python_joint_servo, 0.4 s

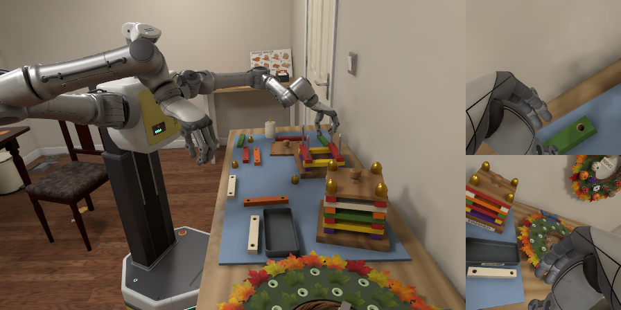R joints 100 95 -78 114 -95 74 -127, 544 -343 260, 0 0 -100, 98 -18 0, 30, tips 15 27 134, 25 73 135, 7 74 135, -11 74 132. L joints 58 71 -62 109 47 -79 86, 691 387 63, 0 0 -100, -87 -50 0, 32, tips 15 -27 134, 25 -75 136, 6 -75 135, -12 -76 131. Torso joints 648. Base. Camera 954 -881 558, -46 78 -42, 88 47 -8
right.servo_j([1.740, 1.662, -1.369, 1.989, -1.661, 1.290, -2.209])
right.gripper.move(0.030)
right.move_thumb(0.015, 0.027, 0.134)
right.move_index(0.025, 0.073, 0.135)
right.move_middle(0.007, 0.074, 0.135)
right.move_ring(-0.011, 0.074, 0.132)
left.servo_j([1.011, 1.233, -1.077, 1.907, 0.817, -1.381, 1.493])
left.gripper.move(0.032)
left.move_thumb(0.015, -0.027, 0.134)
left.move_index(0.025, -0.075, 0.136)
left.move_middle(0.006, -0.075, 0.135)
left.move_ring(-0.012, -0.076, 0.131)
torso.move(0.648)
base.move(0.000, 0.000, 0.000)

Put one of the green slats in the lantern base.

right.gripper.move(0.029)
left.servo_j([0.991, 1.228, -1.082, 1.907, 0.796, -1.363, 1.497])
